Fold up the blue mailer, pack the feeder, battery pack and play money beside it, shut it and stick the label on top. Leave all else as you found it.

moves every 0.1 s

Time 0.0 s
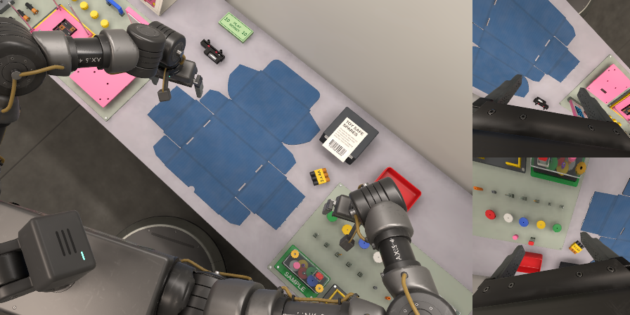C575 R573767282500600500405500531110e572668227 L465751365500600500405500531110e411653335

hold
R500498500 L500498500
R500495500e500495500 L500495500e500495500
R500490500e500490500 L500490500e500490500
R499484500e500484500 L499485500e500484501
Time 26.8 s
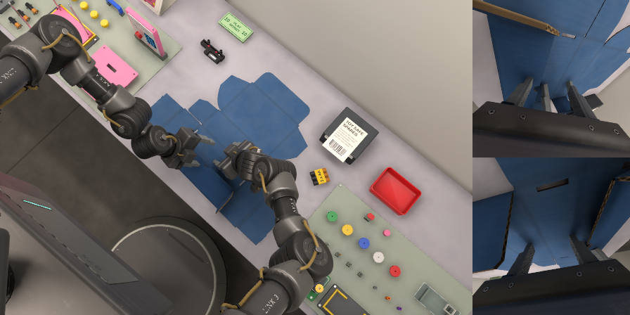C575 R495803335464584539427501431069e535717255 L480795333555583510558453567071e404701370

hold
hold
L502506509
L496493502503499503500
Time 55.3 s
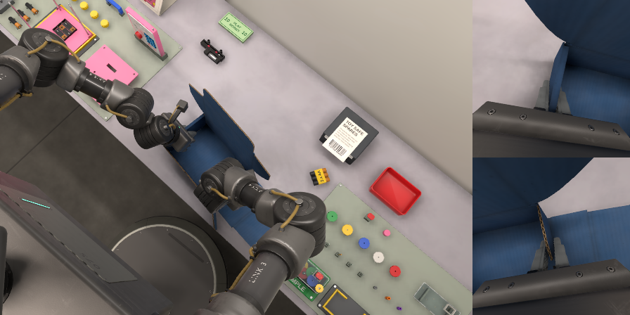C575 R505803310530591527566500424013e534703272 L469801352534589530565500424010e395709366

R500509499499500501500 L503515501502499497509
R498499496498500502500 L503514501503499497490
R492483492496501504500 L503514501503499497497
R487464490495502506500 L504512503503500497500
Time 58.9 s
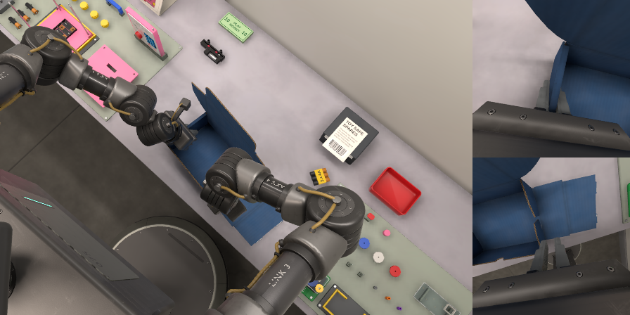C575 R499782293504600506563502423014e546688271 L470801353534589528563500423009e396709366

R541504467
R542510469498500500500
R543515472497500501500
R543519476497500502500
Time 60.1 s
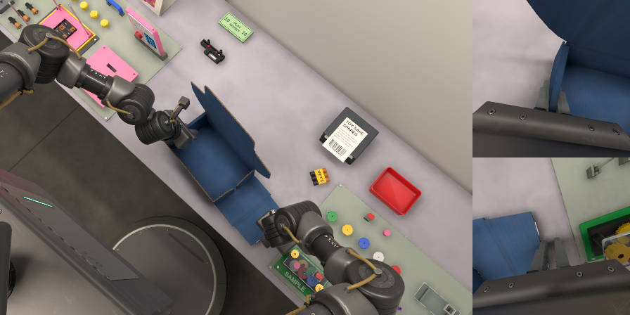C575 R528805274501600500563500423013e562695239 L470801353536589526563497423009e395708367

R496489506503500503500 L502507502504500497500
R494484508507500506500 L502507502505500498500
R492482510511500509500 L503507502505500498500
R491483512514500510500
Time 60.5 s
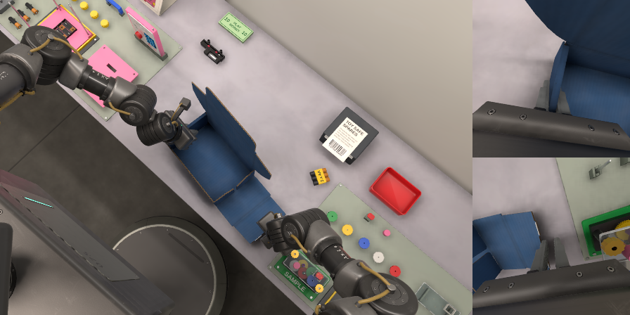C575 R527799276493599511563513423013e565692233 L470801353534590528563500423009e396708366

R491486513515500509500
R493492510510500506500
R496497507
hold
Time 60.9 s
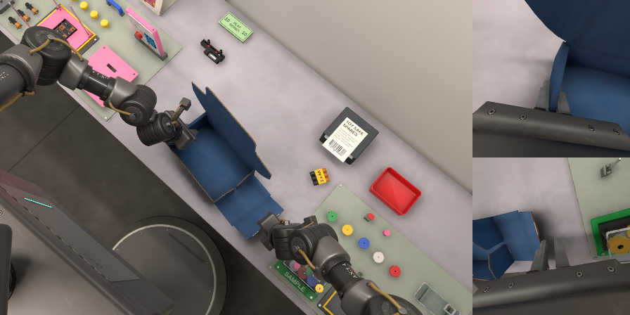C575 R525796278487597522561525425014e567691224 L470801353534590528563500423009e396709366

hold
hold
R496499507508500504540
R495498510515500507500
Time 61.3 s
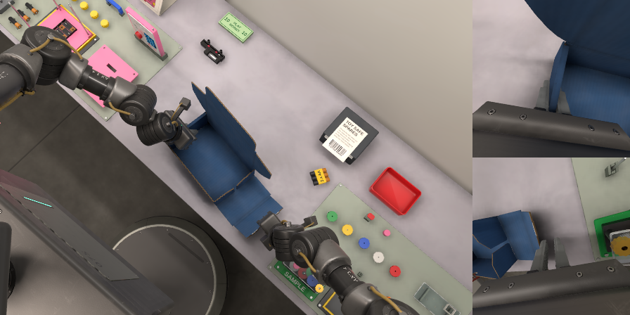C575 R525795279484595528560532427018e568692222 L470801353534590528563500423009e396709366

R495497511519500509500
R495496512520500509500
R493496516520500509500
R490495519519500508500 L503507501503500496500
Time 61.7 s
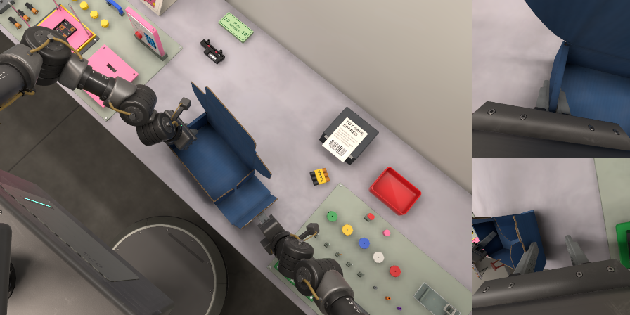C575 R522794284474581552555557439053e567695209 L470801353534590529564501423009e396709366

R487496523519501508500
R486497524519501508500e488519496
R484500525519501508500
R483502526518501507500 L503507500
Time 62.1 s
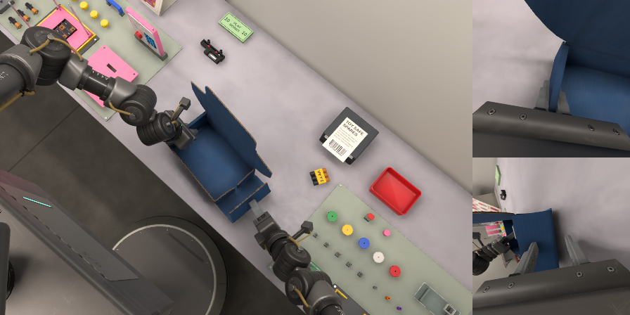C575 R516793293467562571548576456053e562702206 L470801353534589529564501423009e396709366

R481504523512501505500
R481501520506501501500
R481491521499503494500
R481482524493505488500
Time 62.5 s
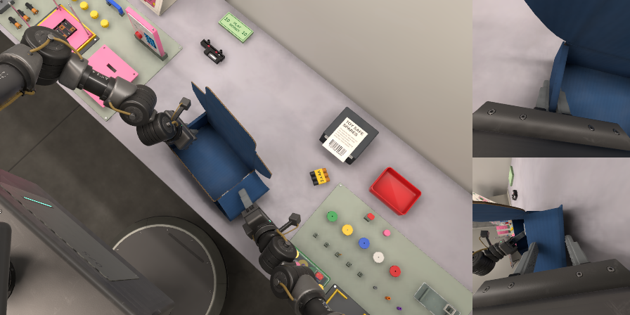C575 R509791302470558576548578460054e557709210 L470801353534589529563501423009e396708366

R481480527491506484500
R481487528491506483500
R485496524491505484500e491507538
R491503517489505484500
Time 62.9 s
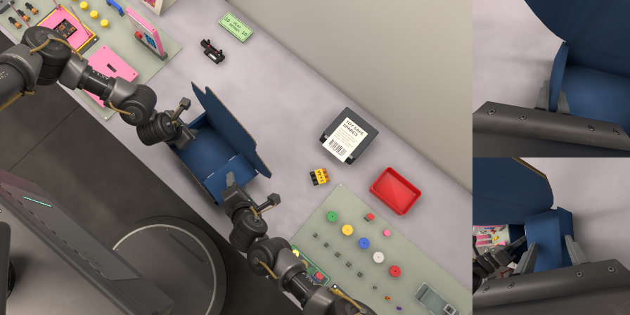C575 R502786311490571569560560447054e555711221 L470801353534590529564501423009e396709366

R496508511488505484500
R499511507487506484500
R501512505486506484500
R502511504486505484500
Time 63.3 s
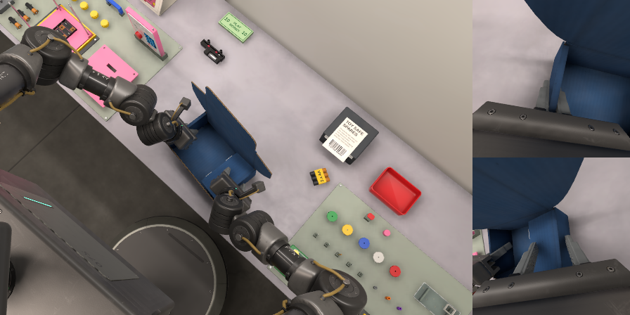C575 R502790314512582555565536433054e550714235 L470801353534589529564501423009e396709366

R502511504486505485500
R502511503486505485500
R502512502485506485500
R502511502486505486500
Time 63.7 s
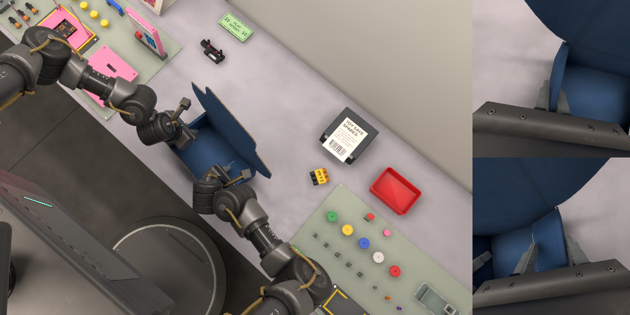C575 R502794315532587537565508424054e535724242 L470801353534590529563500423009e396709366

R502508501490503491500
hold
hold
hold
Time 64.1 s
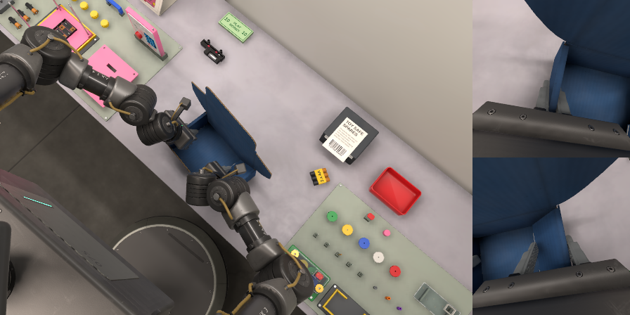C575 R502795315537587531564500423054e527729243 L470801353534589529563500423009e396709366

R504503496500500500476
R507505493
R506509494
R504511498
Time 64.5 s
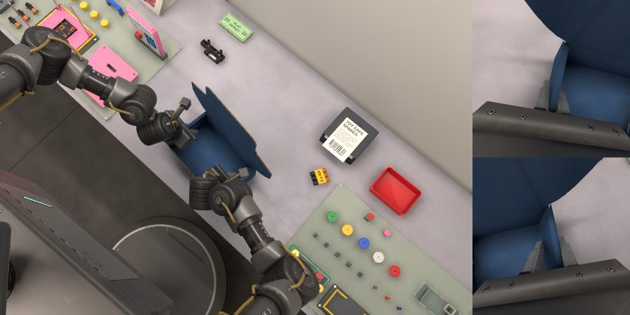C575 R504797313538587532563501423030e529727242 L470801353534590528563500423009e396709366

R501510500
hold
hold
hold
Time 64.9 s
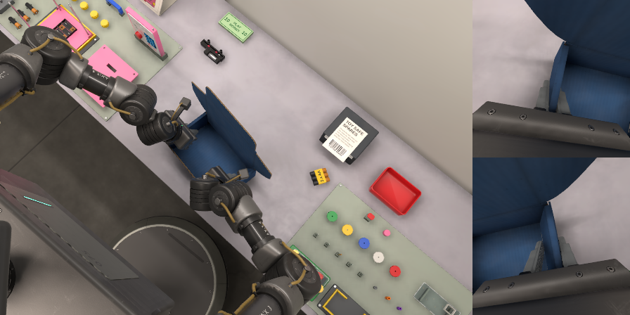C575 R504799313537587531564501423030e530726243 L470801353534590528563500423009e396709366

R502500499500500500490
R504500498500500500470
R505500496
R506501496
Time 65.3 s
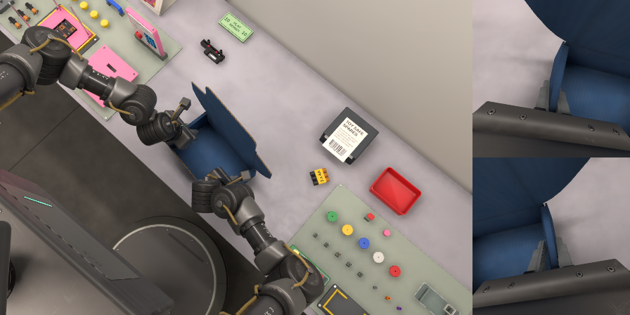C575 R505799311537587532563502423016e532726242 L470801353534590528563500423009e396709366

hold
R500503500
hold
hold
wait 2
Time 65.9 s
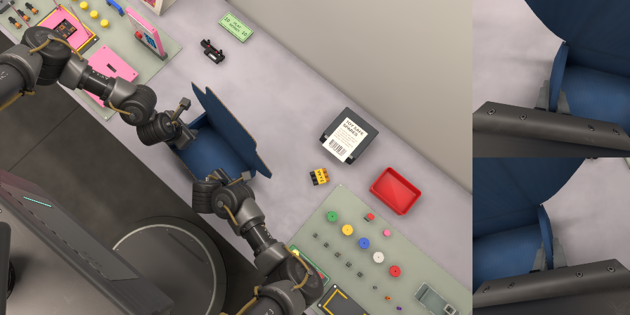C575 R506799311538587531563500422009e531727242 L470801353534590529564500423009e396709366

R500504501500499501507
R500505501
R500509501
R500513501
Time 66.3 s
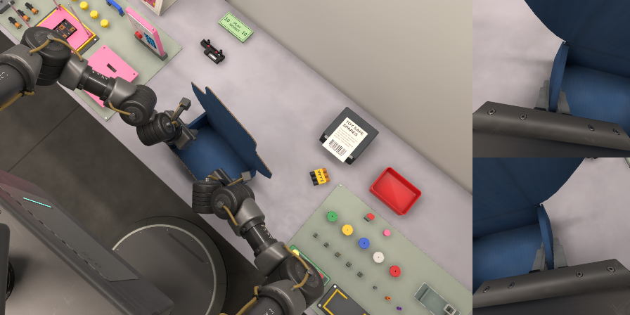C575 R506799311538587531563500422010e532726242 L470801353534590529564500423009e396709366

R500516501
R500516501
hold
R501513501
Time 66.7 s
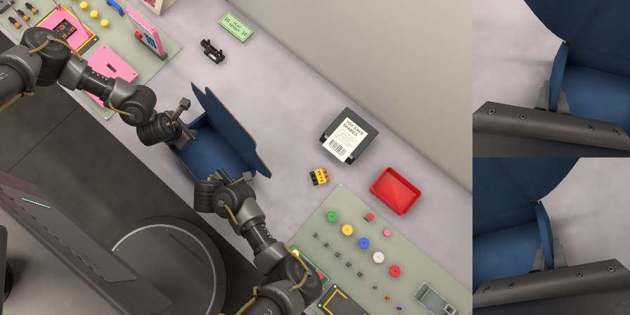C575 R505801311536588530563501422010e531726242 L470801353534590529564500423009e396709366

hold
hold
R501511501502499498521 L503507501503500496521
hold
hold
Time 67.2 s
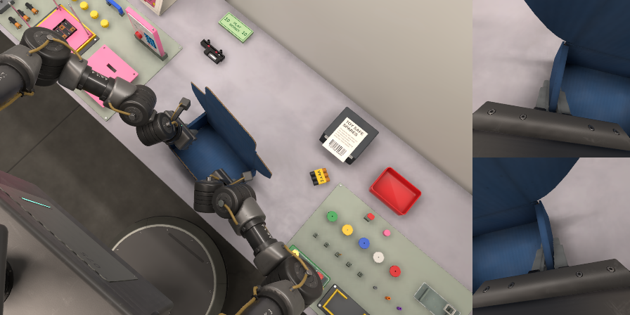C575 R505801311535589530563501422018e531726242 L470801353534589529564500423011e396709366

hold
R502510502502500496500
hold
R502507501 L501505501
